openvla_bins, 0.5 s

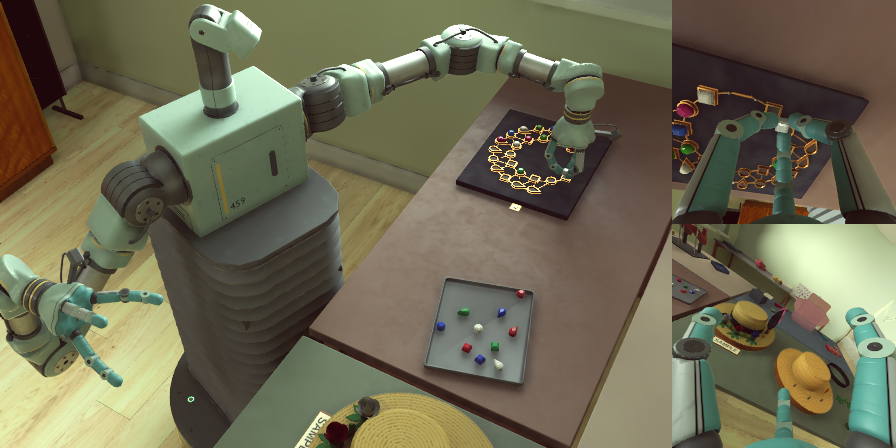R -334 172 1207, 90 31 -31, -44 59 -68, 142, tips 0 -82 147, 71 41 147, -71 41 147. L 543 -128 1806, 5 73 68, 24 65 -72, 14, tips 0 14 146, 13 -8 146, -13 -7 146. Base. Camera 1222, -6 -73 -68

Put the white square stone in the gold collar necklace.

128 128 128 128 128 128 255 128 128 128 128 128 128 128 128 128 132 131 137 129 129 128 1 128 128 128 128 128 128 128 128 128 128 128 128
